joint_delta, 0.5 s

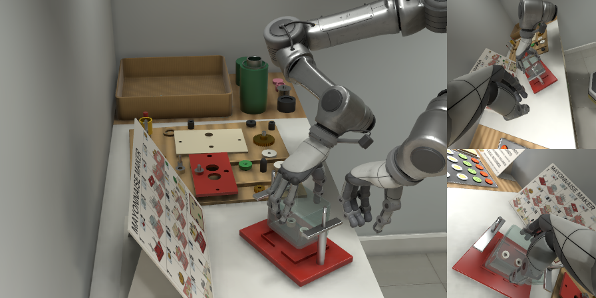R joints 59 51 -78 124 29 -80 90, 601 -129 117, 0 0 -100, 100 1 0, 89, tips 10 -1 134, 26 108 136, 7 100 135, -11 101 132. L joints 60 45 -38 99 94 -81 -29, 653 116 248, 0 0 -100, -6 100 0, 14, tips 16 -35 134, 25 -66 135, 6 -66 135, -11 -66 131. Torso joints 811. Base. Camera 1401 765 925, -49 -72 -49, -83 56 0

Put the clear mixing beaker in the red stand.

R491495491490484510504485t502554493i497470503m500490499r500496500 L500500500500500500500501t500500500i500500500m500500500r500500500 B500500500
